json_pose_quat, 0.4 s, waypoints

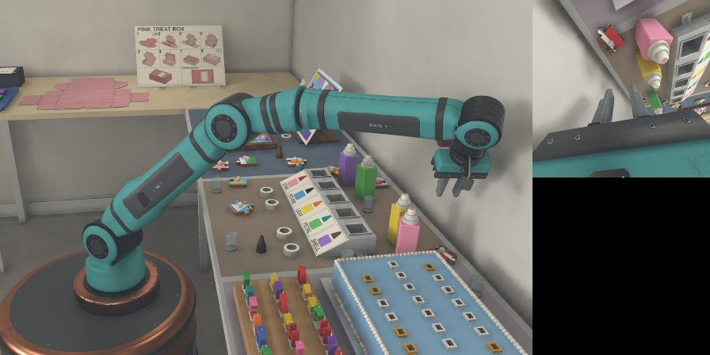R 779 -575 173, 15 43 -89, -94 33 0, 27. Base. Camera -8 -1494 710, 32 85 -41, 94 -34 2
{"arm": {"position": [0.779, -0.575, 0.173], "rotation": [0.193, -0.562, 0.793, 0.137], "gripper": 0.027}, "base": [0.000, 0.000, 0.000]}

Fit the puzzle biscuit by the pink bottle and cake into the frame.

{"arm": {"position": [0.781, -0.584, 0.167], "rotation": [0.194, -0.563, 0.792, 0.138]}, "base": [0.000, -0.001, -0.001]}
